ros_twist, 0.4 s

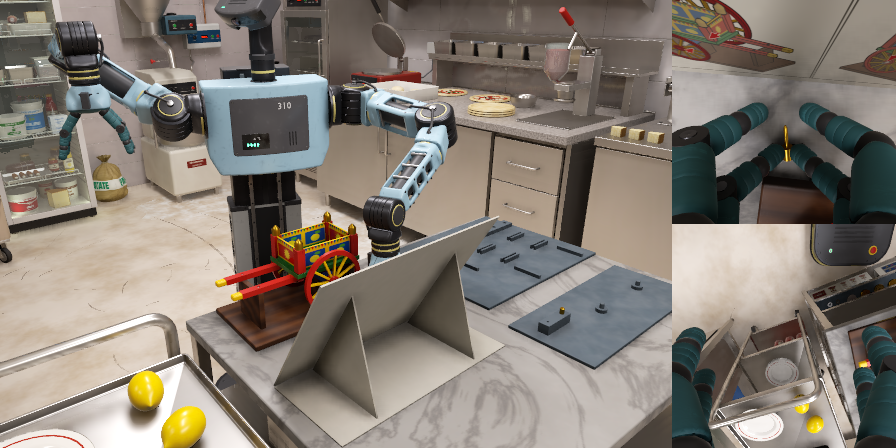R 263 -395 364, 0 0 -100, 0 100 0, 112, tips 19 -66 131, 19 66 131, -19 66 131, -19 -66 131. L 521 165 17, 6 3 -100, 46 -89 0, 22, tips 19 19 131, 19 -19 131, -19 -7 131, -19 13 131. Base. Camera 1523 -227 645, -90 25 -37, 28 96 -2

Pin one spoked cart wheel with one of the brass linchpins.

right_twist: {linear: {x: 0.000, y: 0.000, z: 0.000}, angular: {x: 0.00, y: 0.00, z: 0.00}}
right_gripper: {position: 0.112}
right_thumb: {thumb_x: 0.000, thumb_y: 0.000, thumb_z: 0.000}
right_index: {index_x: 0.000, index_y: 0.000, index_z: 0.000}
right_middle: {middle_x: 0.000, middle_y: 0.000, middle_z: 0.000}
right_ring: {ring_x: 0.000, ring_y: 0.000, ring_z: 0.000}
left_twist: {linear: {x: -0.006, y: 0.015, z: -0.001}, angular: {x: 0.00, y: 0.00, z: -0.73}}
left_gripper: {position: 0.022}
left_thumb: {thumb_x: 0.000, thumb_y: 0.000, thumb_z: 0.000}
left_index: {index_x: 0.000, index_y: 0.000, index_z: 0.000}
left_middle: {middle_x: 0.000, middle_y: 0.002, middle_z: -0.002}
left_ring: {ring_x: 0.000, ring_y: 0.003, ring_z: 0.000}
cmd_vel: {linear: {x: 0.000, y: 0.000}, angular: {z: 0.000}}
